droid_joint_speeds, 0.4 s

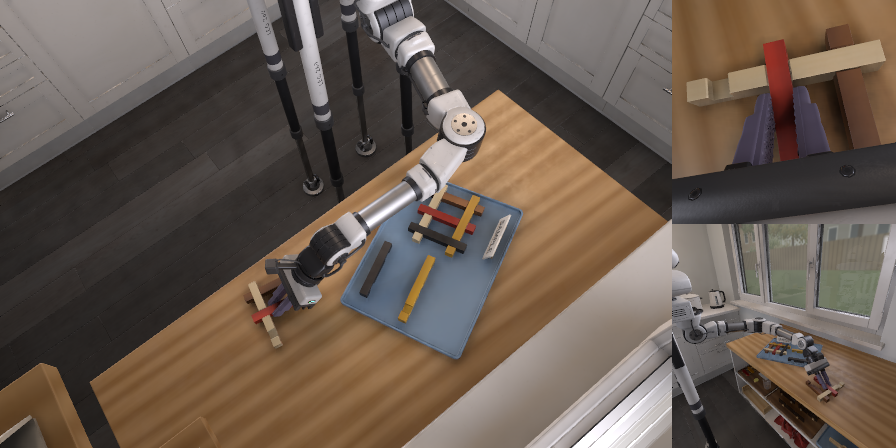R joints 9 83 90 84 88 45 13, 574 -605 20, -14 -69 -71, -98 20 0, 17. Torso joints 629. Base. Camera 1024 -606 1092, -43 19 -88, 60 79 -13

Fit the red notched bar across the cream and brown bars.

[0.00, 0.00, 0.00, 0.01, 0.01, -0.01, 0.00, 0.65, 0.000, 0.000, 0.000, 0.000]
